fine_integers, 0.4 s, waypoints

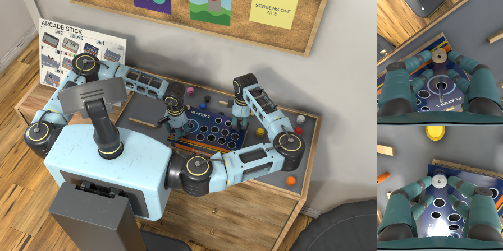R 477 -305 89, 1 0 -100, -99 -12 -1, 24, tips 19 -20 132, 19 20 131, -19 20 131, -19 -20 131. L 369 -81 89, 0 0 -100, 61 79 0, 25, tips 18 20 131, 19 -21 131, -19 -20 131, -19 20 131. Base. Camera -392 -354 1227, 57 17 -81, 26 -96 -1
47676,-30534,8916,-23515,20741,-80,2378,1879,-1970,13161,1857,2027,13111,-1857,2042,13113,-1857,-2026,13110,36851,-8135,8922,-10171,-29694,14,2528,1817,2026,13102,1857,-2123,13098,-1857,-2024,13140,-1857,2037,13109,0,0,0

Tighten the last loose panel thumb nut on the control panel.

47215,-30555,8820,-25904,17718,-35,471,1894,-974,12853,1857,858,12782,-1857,831,12783,-1857,-813,12780,37115,-7837,8944,-6721,-30653,19,521,1815,1225,12870,1857,-736,12717,-1857,-718,12789,-1857,825,12779,-4,-10,-1
